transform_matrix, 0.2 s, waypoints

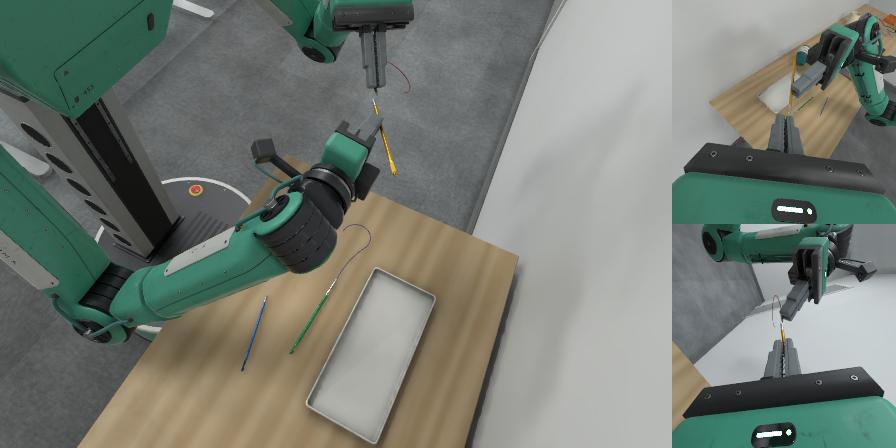R 551 37 317, 3 100 -9, 11 8 99, 4. L 522 112 328, 46 -64 -62, -82 -58 0, 3. Camera 655 -363 754, -16 47 -87, 90 44 7
right matrix: -0.993 0.111 0.031 0.551 0.040 0.081 0.996 0.037 0.108 0.990 -0.085 0.317; gripper: 0.004
left matrix: 0.356 -0.816 0.456 0.522 -0.502 -0.578 -0.643 0.112 0.788 0.000 -0.616 0.328; gripper: 0.003

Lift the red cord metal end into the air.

right matrix: -0.993 0.110 0.032 0.553 0.042 0.082 0.996 0.042 0.107 0.991 -0.086 0.317; gripper: 0.000
left matrix: 0.356 -0.816 0.456 0.522 -0.502 -0.579 -0.643 0.112 0.788 0.000 -0.616 0.328; gripper: 0.000
